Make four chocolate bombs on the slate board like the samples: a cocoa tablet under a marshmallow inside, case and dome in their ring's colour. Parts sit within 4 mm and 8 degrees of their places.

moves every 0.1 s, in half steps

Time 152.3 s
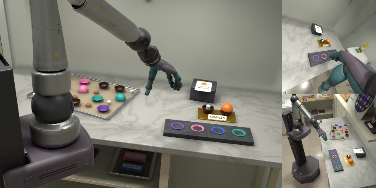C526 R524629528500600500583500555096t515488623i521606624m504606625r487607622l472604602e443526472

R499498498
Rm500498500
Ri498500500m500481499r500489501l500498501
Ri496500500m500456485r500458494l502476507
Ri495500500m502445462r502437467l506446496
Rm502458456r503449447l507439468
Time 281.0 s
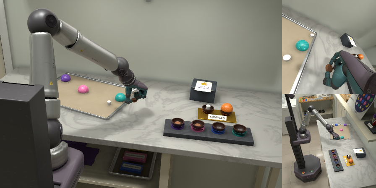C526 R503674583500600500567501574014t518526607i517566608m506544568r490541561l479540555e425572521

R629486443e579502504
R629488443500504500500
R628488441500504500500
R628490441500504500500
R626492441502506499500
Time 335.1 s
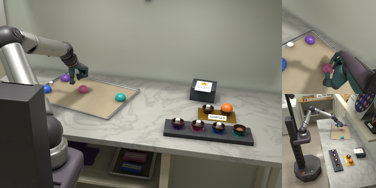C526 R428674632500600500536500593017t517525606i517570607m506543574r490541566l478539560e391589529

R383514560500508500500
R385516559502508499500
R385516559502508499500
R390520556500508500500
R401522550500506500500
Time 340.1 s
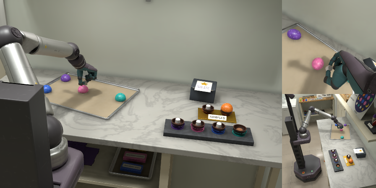C526 R442674626500600500550500586007t517531606i518561608m506543572r490541563l479540557e391589529

R625486438500506500500e565454492
R622486436500506500500e568458491
R622486436500506500500e575460491
R624488436500506500500e577462491
R625488438500506500500e579468490
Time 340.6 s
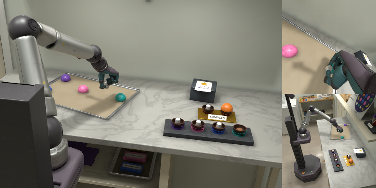C526 R470671612500600500554500584007t517531606i518561608m506543572r490541563l479540557e407579526

R625488438500506500500e579472490
R625488438e579478490
R624490436500506500500
R622490436500506500500
R622490436500506500500
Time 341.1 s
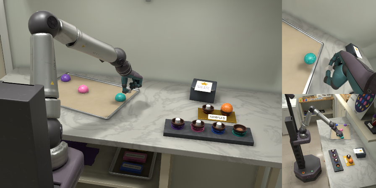C526 R497669599500600500558500582007t517531606i518561608m506543572r490541563l479540557e424574524

R625490438502506499500
R625490438500506500500
R624492436500506500500e571506501
R622492436500506500500e571510505
R622494436e573514504
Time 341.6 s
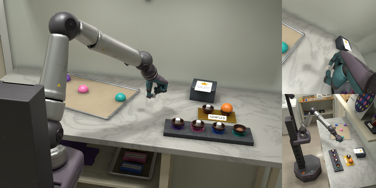C526 R522667587500600500561500579007t517531606i518561608m506543572r490541563l479540557e441574523

R623494438502506499500e575518504
R623494438e576524503
R622496436500506500500
R622496436499506498500
R622498436499506498500
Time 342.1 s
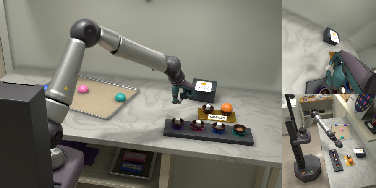C526 R549667573500600500564500577007t517531606i518561608m506543572r490541563l479540557e458579524

R622500436502506499500
R622500436502506499500
R622502436502506499500
R622504436500506500500e591562490
R621506437500506500500
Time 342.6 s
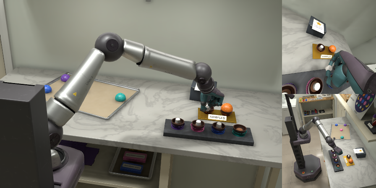C526 R580667558500600500568500574007t517531606i518561608m506543572r490541563l479540557e478589522

R621508439499506498500
R619510439501506497500
R614514441
R602520445502504499500
R575526459
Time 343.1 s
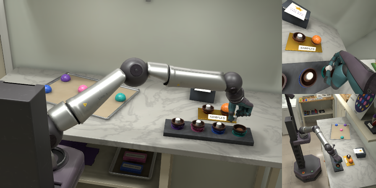C526 R605671546500600500570500571007t517531606i518561608m506543572r490541563l479540557e499608514

R548530474
R522520489501502497500
hold
R499500498
R497498499500500500500
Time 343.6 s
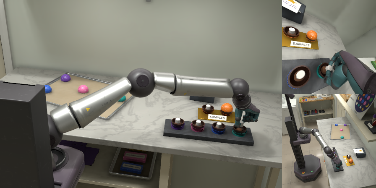C526 R610674544500600500571499570007t517531606i518561608m506543572r490541563l479540557e505616510

hold
hold
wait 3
R496498499
R494498500
hold
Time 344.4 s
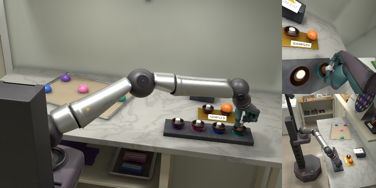C526 R610675544500600500571500570007t517531606i518561608m506543572r490541563l479540557e505616510

hold
hold
R499504496
R499512496
R499516496
R497516499
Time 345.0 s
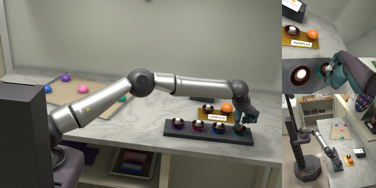C526 R609676544500600500571500571007t517531606i518561608m506543572r490541563l479540557e505616510

hold
hold
hold
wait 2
R499496498i500499500
R499494498t500498500i500502500
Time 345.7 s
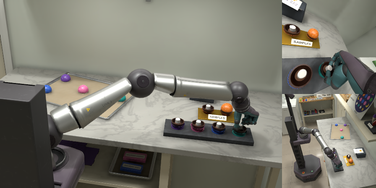C526 R609678544500600500571500570007t517531606i518561608m506543572r490541563l479540557e505616510

R497488499t500495501i500505500
R497470499t499493500i499508499m500500501r500500501l500500501
R497452499t500496500i499506500r500500502
R497456497m500500502l500500501
R497476497l500500501
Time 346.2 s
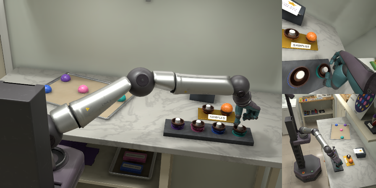C526 R609671544500600500571500570017t517524606i517569608m506543573r490540565l478540558e505615509

Rr500500501
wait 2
Rt500500501i500501502
Rt500495509i498508511
Rt500482517i497522517l501499501
Rt501471515i499529513
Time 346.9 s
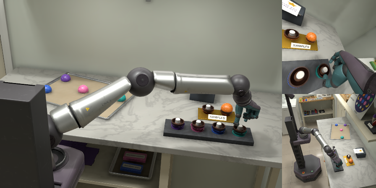C526 R609671544500600500571500570036t518514620i514585623m506543574r490540566l478539559e505615509

Rt499470507i501523505
Rt499481501i501513500
Rt497492499i500506499
Rt498497499i500503499
hold
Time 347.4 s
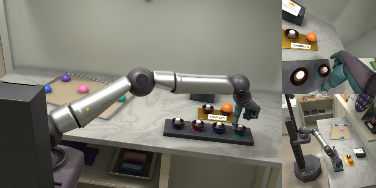C526 R609671544500600500571500570070t515489623i515604624m506543574r490540566l479539560e505615509

hold
Rt500499500
R494494500t500513502i500493501
R480484509t500518502i500488501
R460472521500498500500t500515501i500489500e467460529
R433466540500496500500t500509500e443438545
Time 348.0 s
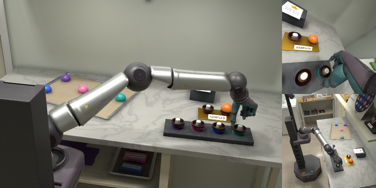C526 R605668546500600500571500571047t515505625i515590626m506543574r490540566l479539560e502611511

R410466554500494500500e424424553
R392470563500494500500
R385476568t500503500i500498500m500500499r500500499l500500499
R381482569498494501500t500499500i500499500m500500501r500499500l500501500
R380484571498494501500t500501500i500497501m500500499r500500499l500500499
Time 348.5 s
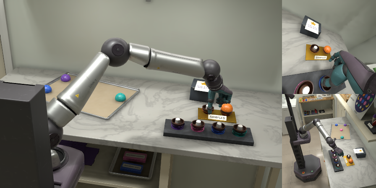C526 R582663561500600500568500574044t515508625i515589625m506543574r490540566l479539559e483594522

R379486570500494500500t500499500i500498500m500500501r500500501l500500501
R377488570500494500500t500501500i500497500m500500499r500500499l500500499e407452523
R377490570500494500500m500500499r500500499
R380490571498494501500m500500498r500500498l501500498
R380492571500494500500t500499500m500500501r500500501l501500501
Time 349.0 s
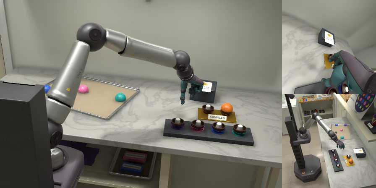C526 R555661577501600500564500577042t515508625i515586625m506543572r490540564l479539558e463583526

R380492571501494502500
R380494571501494502500
R380496571500494500500e422484512
R380498571500494500500
R380498571500494500500
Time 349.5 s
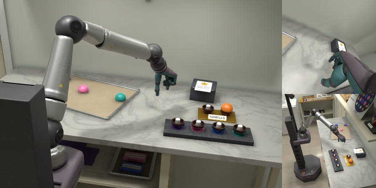C526 R532660591500600500561500579042t515507625i515586625m506543574r490540566l479539560e445577528

R382498571500494500500
R382498571500494500500
R382500571500494500500
R380502571500494500500e428510517
R382502571500494500500e428516518
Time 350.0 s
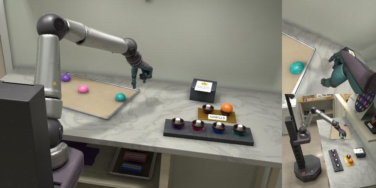C526 R505660607500600500558500582042t515507625i515586625m506543574r490540566l479539560e429577529

R380504571500494500500e428520518
R382502571501494502500e432524517
R382504571501494502500e435526519
R382504571500494500500
R382506571500494500500
